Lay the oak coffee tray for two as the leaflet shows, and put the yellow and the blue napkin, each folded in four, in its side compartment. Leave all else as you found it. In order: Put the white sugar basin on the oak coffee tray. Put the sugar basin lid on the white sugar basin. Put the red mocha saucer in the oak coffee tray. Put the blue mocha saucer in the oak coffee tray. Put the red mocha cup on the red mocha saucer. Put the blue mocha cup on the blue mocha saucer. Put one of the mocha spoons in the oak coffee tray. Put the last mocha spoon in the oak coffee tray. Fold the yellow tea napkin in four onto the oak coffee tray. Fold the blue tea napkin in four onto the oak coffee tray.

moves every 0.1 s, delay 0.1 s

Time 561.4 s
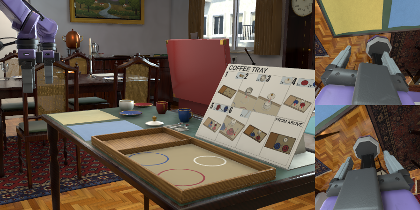C510 R399535543500600500526500403094e384448467 L387538635500600500526500403094e335437589

hold
R503500503500498499500 L503500500500502500500
R509500507500496498500 L509500500500504500500e503499508
R518500515501492497500 L518501501500509500500e506499518
R528500524502488495500 L527503502500513500500e512501522
R536500531503484493500 L531508502500515500500
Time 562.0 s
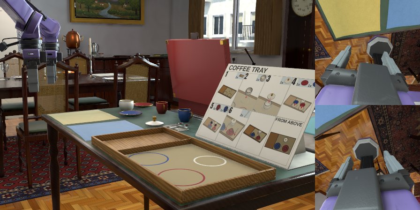C510 R404535548504600501535500406094e388449471 L393539636500600500516500401094e337437594

R541500535504481492500 L530514501500515500500
R543501536504480492500e522518521 L522518501500511499500
R543502537505480493500 L513518500500507499500
R541508536505481493500 L506513500
R539517535506482493500 L502506500
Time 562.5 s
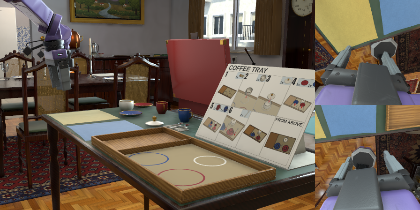C510 R424536565513599510562500421094e397457482 L402546636500600500500500400094e345441600

R532527529505485494500e521528517
R524533521504489495500
R514531512503493497500
R508524506
R503514503
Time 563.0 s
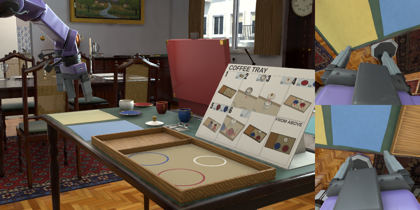C510 R434549574516597518574500433094e404468489 L403546636500600500500500400094e345441600

R501507501501500499500
hold
hold
hold
B503500503
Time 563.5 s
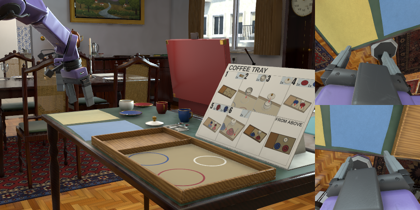C510 R435551575517597518574500433094e405468489 L402546636500600500500500400094e345441600

B512500510
B523500520
R502502502 B535501531
R503502503 L503502502 B545502540
L501502503 B553502547
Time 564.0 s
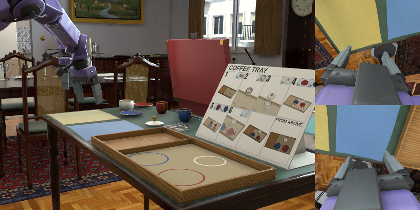C510 R444551589515597520580500440094e422468502 L407546648500600500509500400094e353441607

B559503551
R500500501500499500500 B564503556
B566503557
B566503557
B565504557
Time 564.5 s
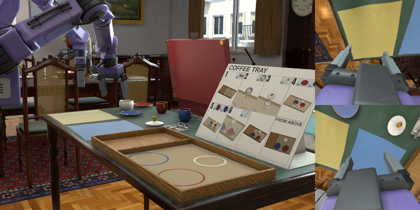C510 R463551628511597523591500458094e459468537 L415546678500600500528500404094e370441627

B561503554
B554503546
L499499499 B545502538
B535501529
B524501519
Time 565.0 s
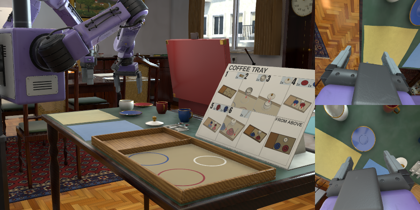C510 R472551662507597524596500473094e483468571 L416547703500600500544500410094e380441645

R499498497 L499498497 B512501511
R499499497 B503501509
B500501521
B499501539
R498500502 L499501502 B499501549
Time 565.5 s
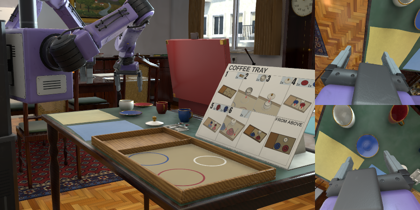C510 R467551669505597525598500480094e485468581 L408546706500600500551500414094e377441647

B500501546
B500501533
hold
R503499497
L502499498
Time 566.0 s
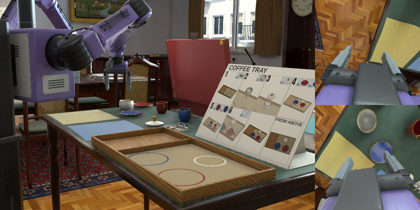C510 R457551678503597525600500490094e484468591 L395546709500600500559500419094e370441647

L501500500
hold
hold
hold
hold
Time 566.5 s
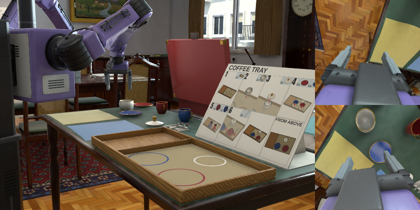C510 R458551678503597525599500490094e484468591 L395546709500600500559500419094e370441646

R501500506501498500500 B500500500
R502500514502495500500
R504500525504491500500
R507500534505488500500
R508501542507485500500
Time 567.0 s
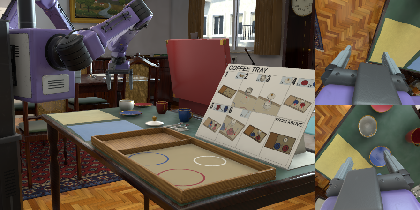C510 R459551686500596529600500500094e484473594 L396546709500600500559500419094e370441646

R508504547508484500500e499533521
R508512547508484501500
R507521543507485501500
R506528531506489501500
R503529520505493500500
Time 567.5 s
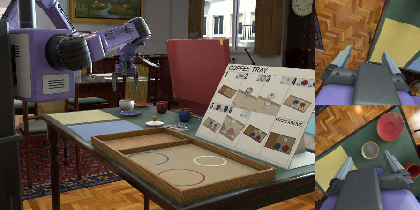C510 R462558706490592537597501524094e482489605 L396546709500600500558500419094e370441646

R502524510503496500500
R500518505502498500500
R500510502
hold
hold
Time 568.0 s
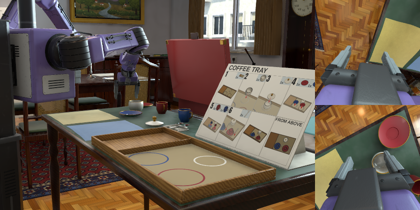C510 R463565709489591539596500527094e481495607 L396546709500600500558500419094e370441646

hold
R503493499499500500500
R507487498497500499500
R519486495493500498500
R528491492489500497500e494504505
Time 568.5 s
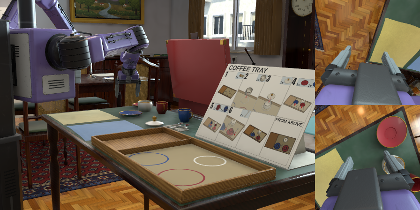C510 R466562708490593536596500527094e480493607 L396546709500600500559500419094e370441647

R533499491487500497500
R530508492488500497500
R521512494492500498500
R511513496495500498500
R505508498
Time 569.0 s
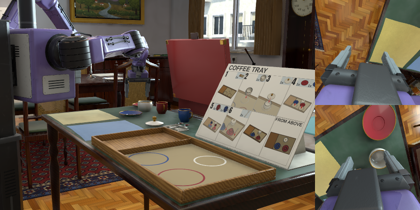C510 R478565705494598521596501527094e476498610 L396546709500600500559500419094e370441646

hold
hold
hold
R502494500501500500500
R504488500503500501500
R511485499507500502500
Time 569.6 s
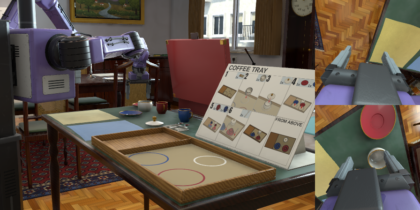C510 R478564704494598521596500527094e477498610 L396546709500600500559500419094e370441646

R518489497511500503500
R522497496513500504500
R520506496512500504500
R513512498508500503500
R506513499505500501500
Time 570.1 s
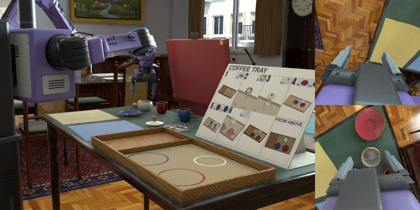C510 R486563703489592537596500527094e488497601 L396546709500600500558500419094e370441646

R502509500
hold
hold
hold
R500505500e501507500
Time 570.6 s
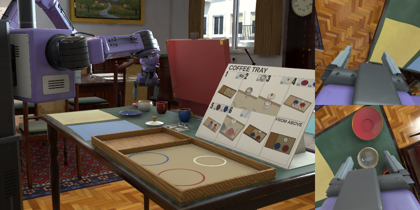C510 R487566703489591539596500527094e489498600 L396546709500600500559500419094e370441646

R499510500
R499515500
R500516500
R500518500
R500517500
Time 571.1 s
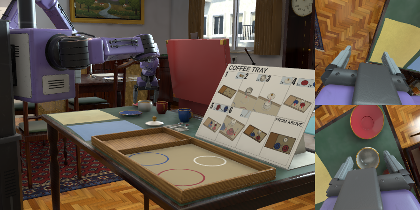C510 R487572703489591539596500527094e488502600 L396546709500600500558500419094e370441646

R500515500
R499512500
R500508500
R500503500
hold
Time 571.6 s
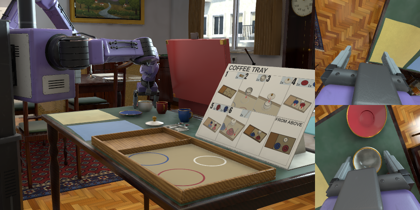C510 R487577703489591539596500527094e488504601 L396546709500600500559500419094e370441646

hold
hold
R500500500500500500460
R500500500500500500460
R500500500500500500460
R500500499500500500490
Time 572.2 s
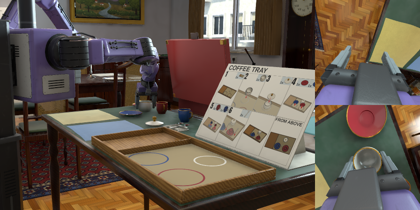C510 R487577703489591539596500527075e488504601 L396546709500600500558500419094e370441646

R500495499500500500490
R500488499500500500490
R501474499
R501459496
R504454485500501501500e514474480
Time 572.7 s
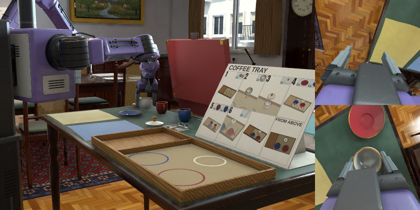C510 R487569703489591539596500527075e489499600 L396546709500600500559500419094e370441646

R508459468500503501500e523472465
R513472452500504500500e529475452
R515483442499504500500
R516493438499504501500
R516498438499504501500
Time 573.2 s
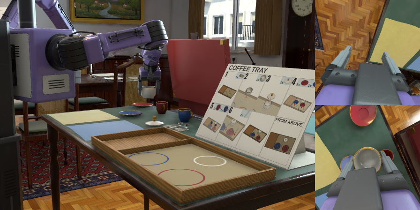C510 R493556682492591541598499521075e501488578 L396546709500600500558500419094e370441647

R516500438499504501500e516494440
R515500438499504500500e512499440
R516500437499505500500e508503438
R516500437499505500500e504508437
R516501437499504501500e500514436
